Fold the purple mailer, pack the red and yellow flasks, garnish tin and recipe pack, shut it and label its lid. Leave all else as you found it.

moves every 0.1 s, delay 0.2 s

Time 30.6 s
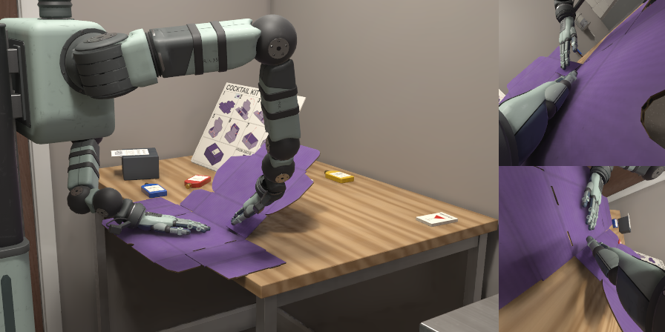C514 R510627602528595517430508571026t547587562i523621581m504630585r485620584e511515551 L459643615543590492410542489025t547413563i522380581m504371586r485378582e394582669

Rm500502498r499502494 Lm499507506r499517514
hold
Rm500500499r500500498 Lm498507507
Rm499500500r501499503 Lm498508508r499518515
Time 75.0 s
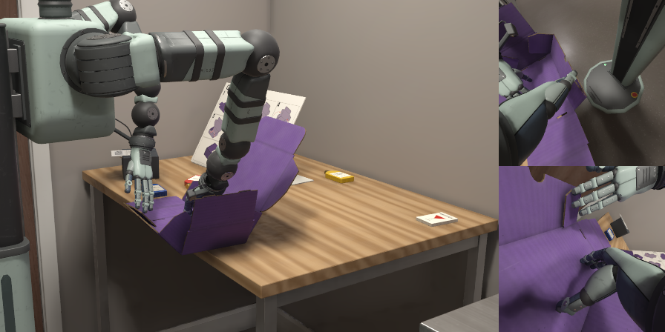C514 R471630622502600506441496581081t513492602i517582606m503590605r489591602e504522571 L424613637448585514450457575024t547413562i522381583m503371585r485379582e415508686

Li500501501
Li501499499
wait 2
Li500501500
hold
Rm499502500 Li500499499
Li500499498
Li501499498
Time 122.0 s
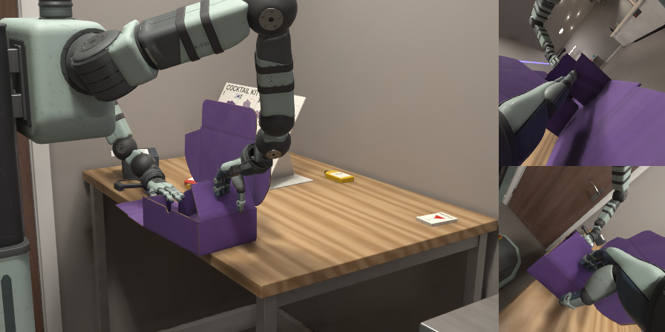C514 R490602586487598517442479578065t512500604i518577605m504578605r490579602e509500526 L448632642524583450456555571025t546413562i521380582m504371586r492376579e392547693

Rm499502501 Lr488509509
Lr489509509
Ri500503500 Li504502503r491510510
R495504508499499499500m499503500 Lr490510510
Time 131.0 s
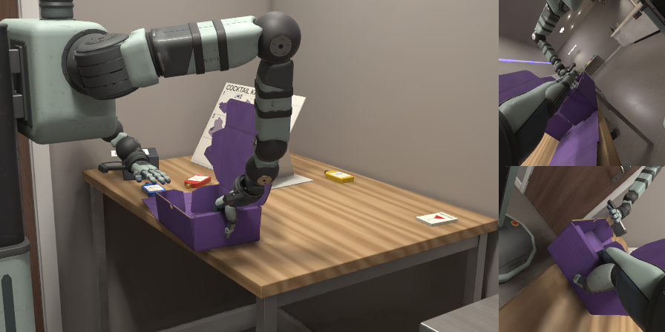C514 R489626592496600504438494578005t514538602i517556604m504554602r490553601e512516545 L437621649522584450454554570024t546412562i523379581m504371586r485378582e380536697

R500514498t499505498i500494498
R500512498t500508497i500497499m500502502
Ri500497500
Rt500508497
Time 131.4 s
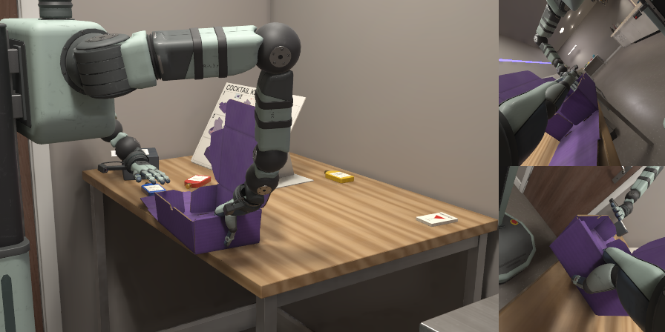C514 R489629592496600506438493578007t513536603i518554604m504555603r490554601e512519545 L436621649523584450454554570024t546412562i523379581m504371586r485378582e380536697

Ri500497500
hold
Rt500507497
hold
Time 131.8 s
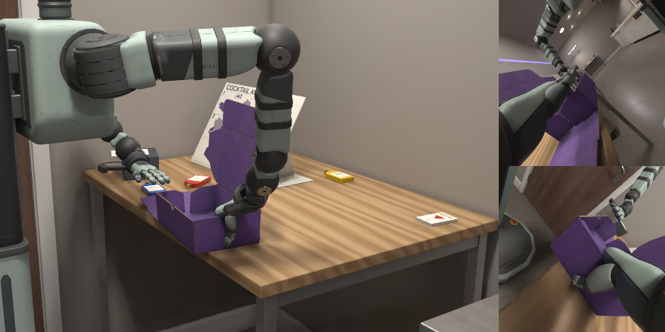C514 R489629592496600506438493578007t514536603i518555605m504556604r490554601e512519546 L436621649523584450454554570024t546412562i523379581m504371586r485378582e380536697

hold
Rt500507498i500498499
R500509497t500504499i500499500
R500506498t500501500i500499500e501506498
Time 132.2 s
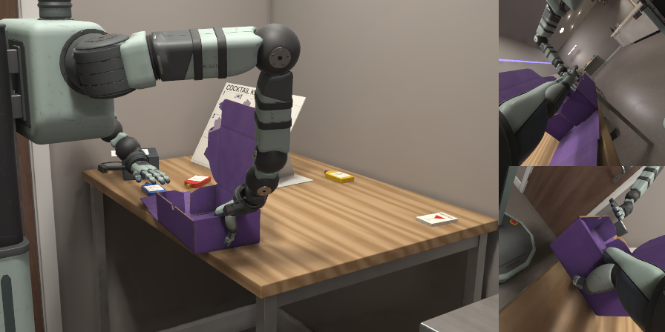C514 R489629592496600506438493578008t514535603i518555605m504556604r490554601e512519546 L436621649523584450454554570024t546412562i523379581m504371586r485378582e380536697

R499503500t500500499i500501500e500502500 Le497500500
R499500501t500499500m500501500r500501500e499499504
R499498501i500502500m500502500r500502500e499497503
Rt500499500m500502500r500502500e500499501
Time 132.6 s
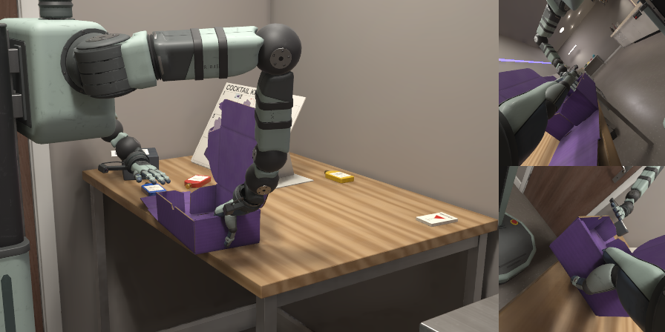C514 R489628592496600505438494578010t514534603i518555605m504557604r490554601e512518545 L437622649523584450454554570024t546412562i523379581m504371586r485378582e379536697

R498492500499501500500t500496500i500504500m500505500r500505500
R498473500500503500500t499489501i500506501m500506501r500506501
R498459500500506500500t499488501m500504501r500504501
R498459499500512500500t499490501i500502500
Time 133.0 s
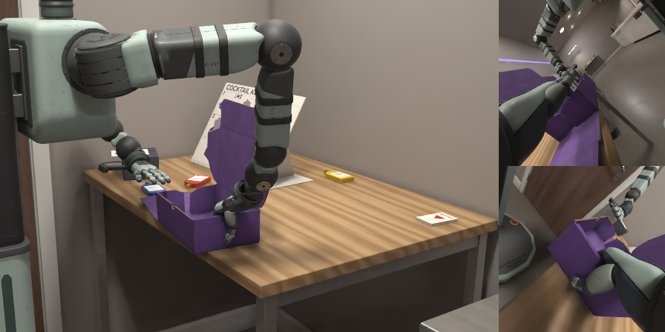C514 R488623593496600504440494579019t514529603i518560605m503562604r490559601e512513544 L437621649522584450454554570024t546412562i523379581m504371586r485378582e380536697

R500467496500514500500i500499500m500499501
R503480489500510500500t500497500m500498500
R505493485500505500500t500498500
R503506491m500498500r499500500
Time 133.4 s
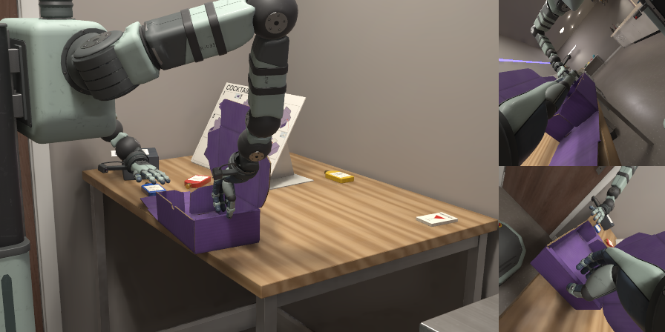C514 R489609591497600505454494589030t513519604i518561605m503562605r490561602e509501535 L436621649523584450454554570024t546412562i523379581m504371586r485378582e380536697

R501513497m500499500
R500514500
R500515497
R501515496
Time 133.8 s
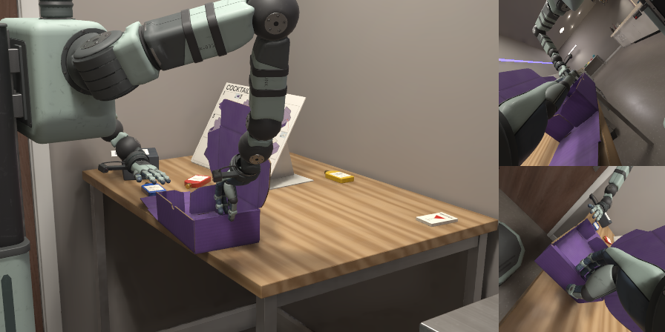C514 R489611590497600507455493589027t513518604i518558604m504558604r489561602e510503534 L436621649523584450454554570024t546412562i523379581m504371586r485378582e380536697

Ri500504502m500504502
Ri500505502m500505502
Ri500506502m500506503
Ri500507503m499507503
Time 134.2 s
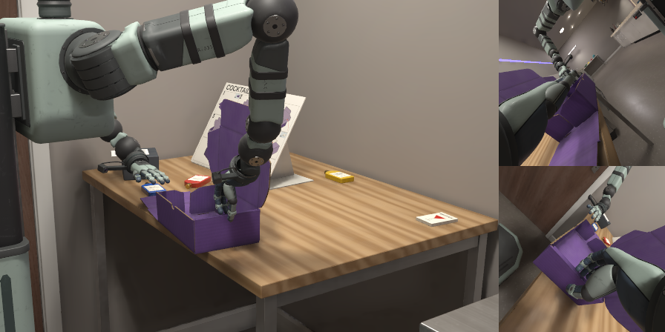C514 R489611590496600508455491589026t513518604i518557604m504557603r489561602e510504534 L436621649523584450454554570024t546412562i523379581m504371586r485378582e380536697

Ri500508503m499508503
R502511495t500497500i500512503m499512503r500503500 L497499500
R502504496t500493500i500517502m500516503r500506500 L489500501
R501496499t500490500i499522500m500519501r500509500e498493499 L482500502
R500487502t500489500i499525498m500511499r500511500 L478499502
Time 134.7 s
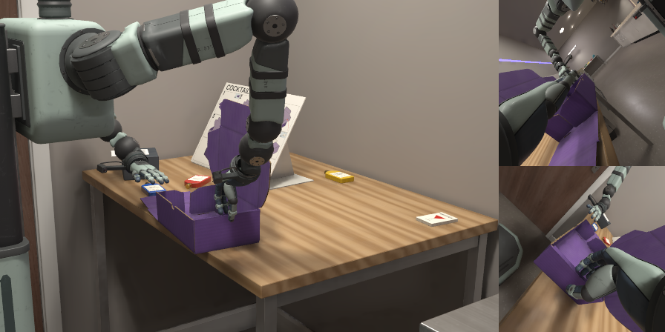C514 R490611589496600507455492589036t512516604i518561605m503567606r489564602e510503533 L434622649522584450453554570024t546412562i523379581m504371586r485378582e378536697

R497483509499500498500t500489500i500510499r500511500 L477498501
R491491526499499496500t500489500m500504499r500511500 L477499501501500500500
R487500542499499496500t500489500i501502501m500507500r500511500 L481500501
R486507548499500496500t500489499i500504500m500509500r501509500 L490500501
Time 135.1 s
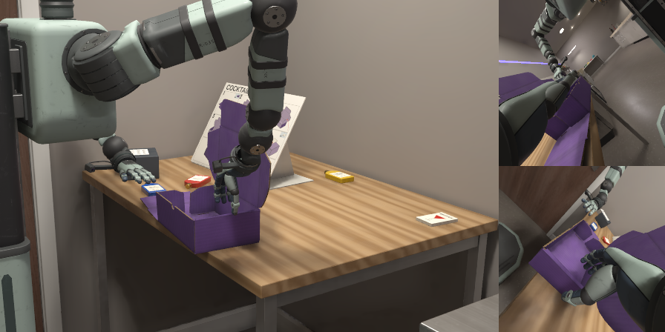C514 R489606595499600505454495589066t512502605i517582605m503579605r489578602e509499537 L425621650523584451453554570024t546412562i523379581m504371586r485378582e372533696

R487515543500501496500t500491499i500506499m500508500r501507500
R489528531r500506500
R492538519
R496541510 L500499498
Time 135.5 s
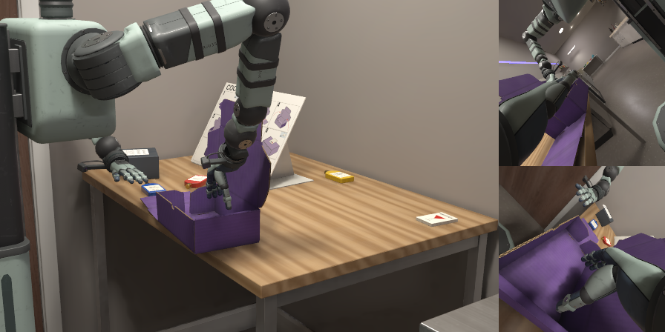C514 R483613614504600503455499589081t512490603i518589604m503589605r490588602e507505556 L422622651523584451453554570024t546412562i523379581m504371586r485378582e370532696

R498537504
R499529500
R499519498500498500500
R495509496500496500500
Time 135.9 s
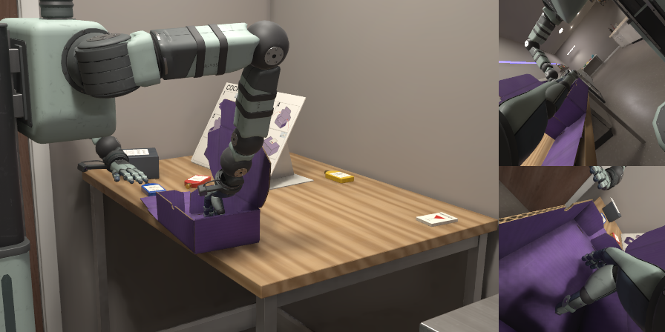C514 R482629617504600504455498589081t512489603i518589604m503589605r489590602e508520563 L422621651523584451453554570024t546412562i523379581m504371586r485378582e370532696

R492506492499494500500
R490506491498493500500m503502501
R490505490498493500500t503501500
R488505489498493500500t504501501
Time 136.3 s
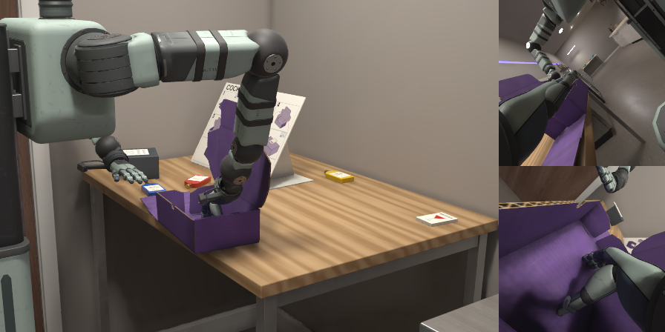C514 R480630616504600506449496586081t509489603i518589604m500591604r489590602e508522563 L422621651523584451453554570024t546412562i523379581m504371586r485378582e370532696

R488505489498493500500t505501501m504498501
R489505489498493500500t506502501m505497501
R491505490498493500500t506502501m505497502
Rt506502501m505496502
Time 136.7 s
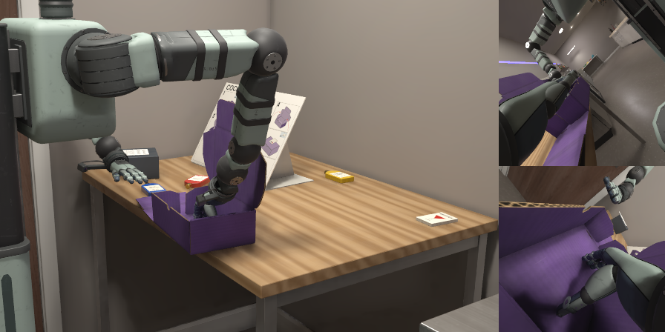C514 R476630614503600507440496580081t510488603i518589604m502592604r489590602e507521564 L422621651523584451453554570024t546412562i523379581m504371586r485378582e370532696

Rt506503501m505495502
R498505494t506503501m504494502
Rm502493502
hold
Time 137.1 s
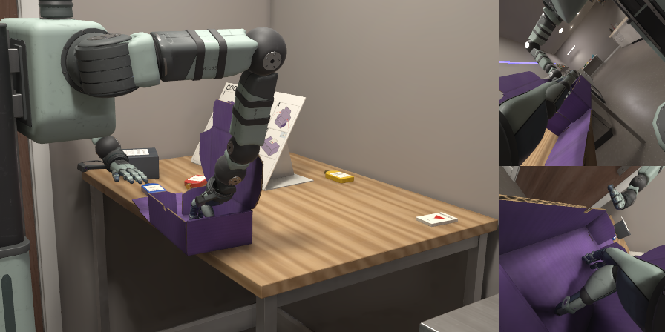C514 R475630613503600507438496579081t513488603i518589604m505593605r489590602e507521565 L422621651523584451453554570024t546412562i523379581m504371586r485378582e370532696

Rt505504501m502492502
Rm501491502
Rt505505502
Rt505506502m501490502
Rt505507502m501489502
Rt505507502
Rt505508502m501488502
Rt505509502
Rt505508502m501487502
Rt504507502
Rt504506501m501487501
hold
Rt504505501m500487502
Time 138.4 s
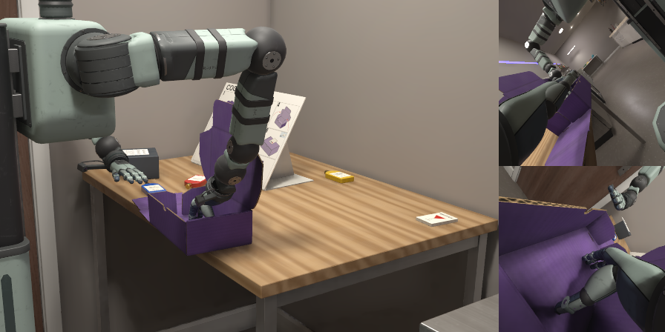C514 R475630613503600507438497578081t513489603i518589604m504591605r489590602e507521565 L422621651523584451453554570024t546412562i523379581m504371586r485378582e370532696

Rt504504500m500489502
hold
Rt503503500
Rm500491502
hold
Rt502503501
Rm500492502
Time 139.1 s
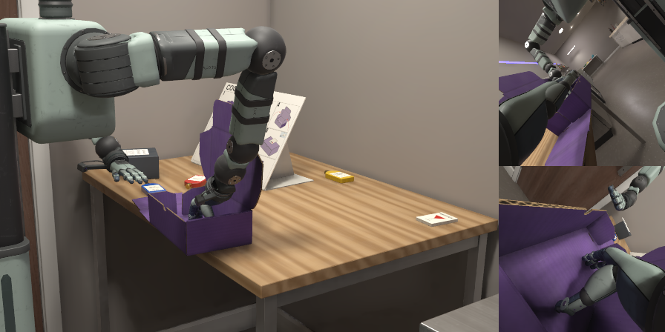C514 R474630613503600507438496578081t514490602i518589604m503588605r489590602e507521565 L422621650523584451453554570024t546412562i523379581m504371586r485378582e370532696

Rt502503501
hold
Rt501503501m501493502
Rm501494502
hold
R500502495t501504501m501495502 L501493504501497502500
R500496495t501503500 L502485510502493505500
R499490496m501495501 L503486510503488507500
R498485497t499497500m500499499e500487497 L505493506504485508500
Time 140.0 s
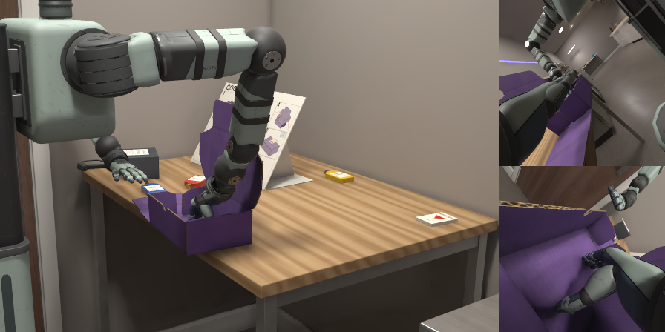C514 R474630613502600506438497578081t514493603i518589604m503588607r489590602e507520564 L423620652522585452450552569024t546412562i523379581m504371586r485378582e366530696

R498488498m499505498e500491497 L507498505505485509500
Rm499506498e500497499 L510501505505485509500
Rt499499500 L512502505505484509500
L513502506505484509500
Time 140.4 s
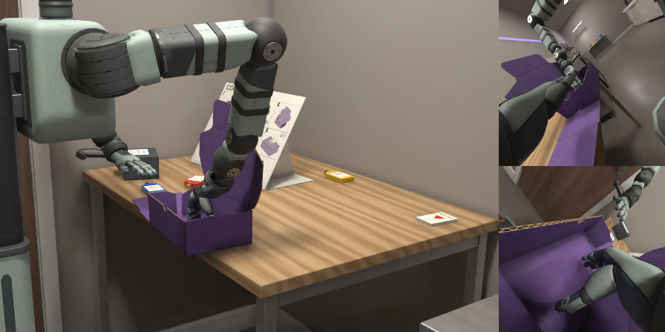C514 R474625612503600505438498578081t514490603i518589604m504586606r489590602e507516563 L425617656520591463430540559024t546412562i523379581m504371586r485378582e358528694

L512503505505484509500
L512503505505484509500
L513503505504484509500
L514502505504485508500
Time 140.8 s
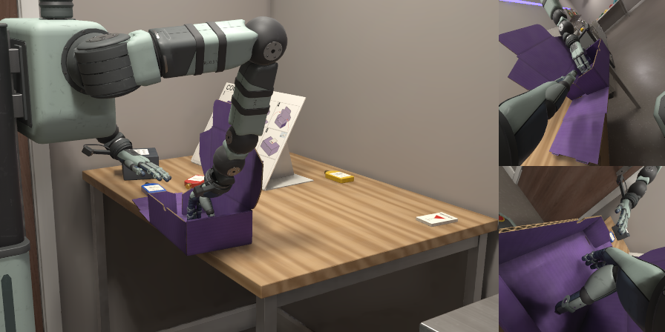C514 R474625612503600505438498578081t513490603i518589604m503589605r489590602e507516563 L431619659515595474413525542024t546412562i523379581m504371586r485378582e359527694

L514501506505485509500
L514500506505484509500e517497505
L514499506505484509500e519498505
L513499506505485509500e524495504
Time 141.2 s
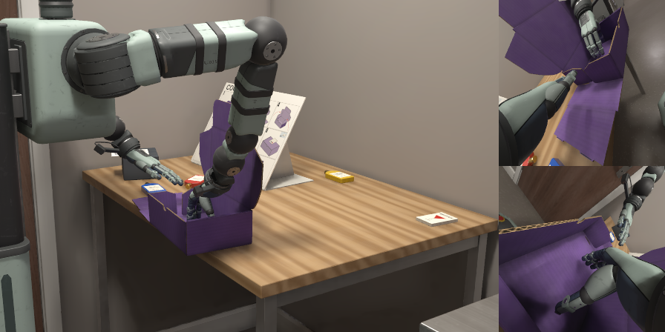C514 R474625612503600505438498578081t513490603i518589604m503589605r489590602e507516563 L437620662506598483403510521024t546412562i523379581m504371586r485378582e365526696

L513499506505485508500
L513499506505484509500
L512499505505484509500
L512500505505485509500
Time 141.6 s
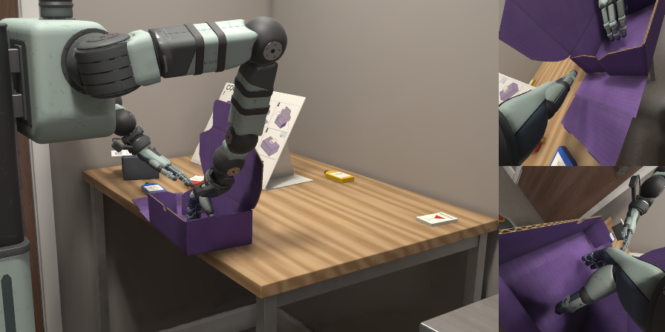C514 R474625612503600505438498578081t513490603i518589604m503589605r489590602e507516563 L442620666496599491400495497024t546412562i523379581m504371586r485378582e377523697

L511509506504487508500
L512520507503490505500
L507523504501495503500
L499519500
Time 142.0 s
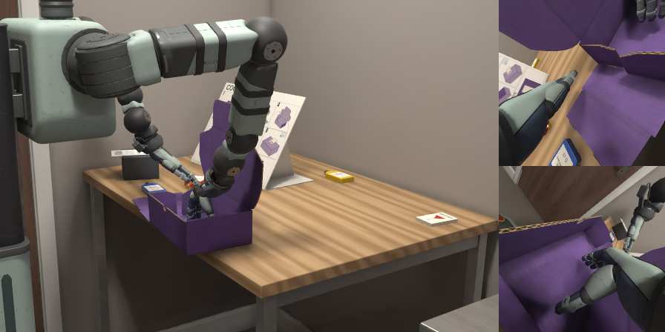C514 R474625612503600505438498578081t513490603i518589604m503589605r489590602e507516563 L447623669484599495404484475024t546412562i523379581m504371586r485378582e394521696

L493514496
L490509494
L487504493
L485502492
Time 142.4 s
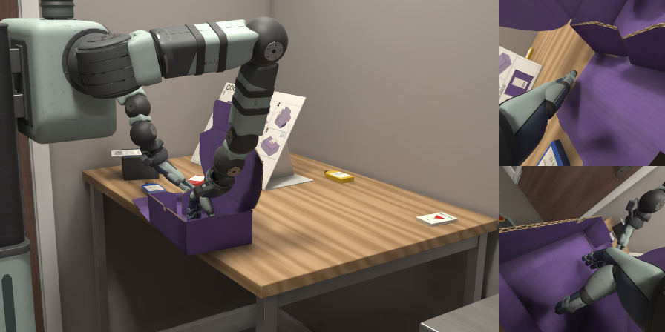C514 R474625612503600505438498578081t513490603i518589604m503589605r489590602e507516563 L447631669483598495405482473025t546412562i523379581m504371585r485378582e396526696

L484501492
L483500491
L483500492m500503503
L484500492e488504501
